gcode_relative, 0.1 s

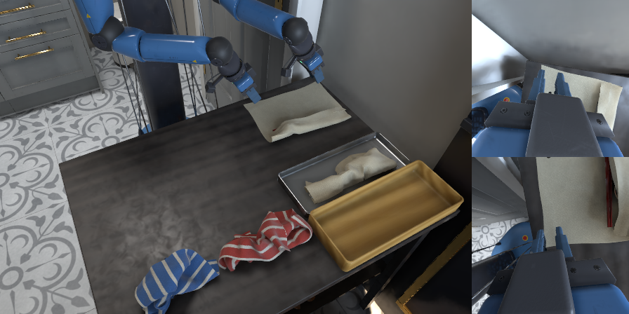R 345 130 46, 7 49 -87, 99 -13 0, 22. L 382 364 45, 7 50 -87, 99 -13 0, 23. Base. Camera 1058 -418 790, -54 36 -76, 56 83 -1

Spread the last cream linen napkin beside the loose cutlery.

T1 G91 G1 X-0.3 Y0.2 Z-3.9
T2 G91 G1 X0.0 Y1.0 Z-4.2 A0.0 B0.0 C0.5 S22.8
